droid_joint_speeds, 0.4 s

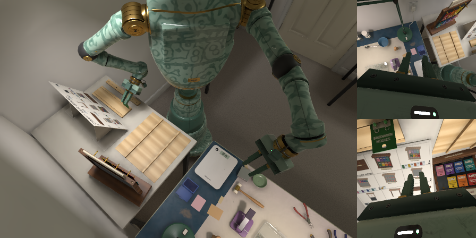R joints -15 60 -84 117 89 126 -80, 79 -389 148, 58 -56 -59, 69 72 -1, 16. L joints 84 13 -58 37 121 -98 154, 643 98 483, 14 -57 -81, -97 -23 0, 30. Torso joints 530. Base. Camera 817 -158 1156, -50 6 -87, 12 99 0

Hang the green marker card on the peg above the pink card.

[-0.23, -0.30, -0.12, -0.55, -0.17, 0.06, 0.38, 0.85, 0.00, -0.01, 0.00, -0.02, 0.00, 0.00, -0.01, 0.73, 0.000, 0.000, 0.000, 0.000]
